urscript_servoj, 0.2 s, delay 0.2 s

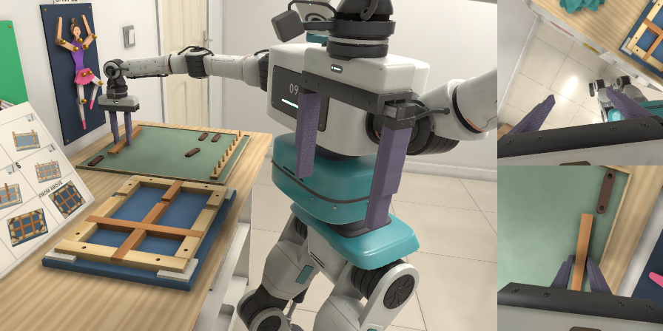R joints 81 74 -92 39 -84 82 -93, 387 -721 24, 0 0 -100, 84 -54 0, 35. L joints 6 127 23 117 136 -94 35, 300 322 313, 0 0 -100, 0 -100 0, 128. Torso joints 315. Base. Camera 602 649 537, -43 -80 -41, -89 46 3
servoj([1.4207, 1.2829, -1.6003, 0.6723, -1.4594, 1.4302, -1.6162]) # right
rq_move(186) # right
servoj([0.1011, 2.2209, 0.3990, 2.0503, 2.3760, -1.6471, 0.6175]) # left
rq_move(0) # left
set_torso([0.315])
set_base([0.000, 0.000, 0.0000])

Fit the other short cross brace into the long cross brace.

servoj([1.4163, 1.2796, -1.6001, 0.6649, -1.4566, 1.4273, -1.6202]) # right
rq_move(255) # right
